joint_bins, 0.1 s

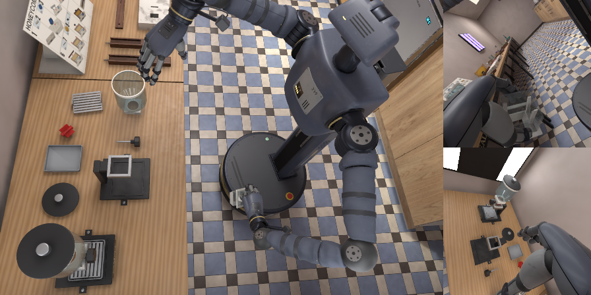R joints 109 19 -58 71 -100 97 -158, 586 -60 1337, 0 0 -100, 87 50 0, 96, tips 15 -12 123, 21 106 124, 4 106 125, -13 107 122, -28 104 102. L joints 76 70 -124 101 -19 49 46, 333 235 814, 1 -43 -90, 25 88 -41, 54, tips 15 -11 125, 24 -80 125, 7 -79 125, -10 -43 56, -22 -41 51. Torso joints 714. Base. Camera 700 446 2020, -25 -34 -91, -94 30 15

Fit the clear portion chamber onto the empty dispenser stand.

128 128 128 128 128 128 128 255 128 128 128 128 128 128 128 128 128 128 128 128 128 128 128 138 121 132 128 119 132 161 104 128 128 128 128 128 128 128 128 128 128 128 128 128 128 128 128 128 128 128
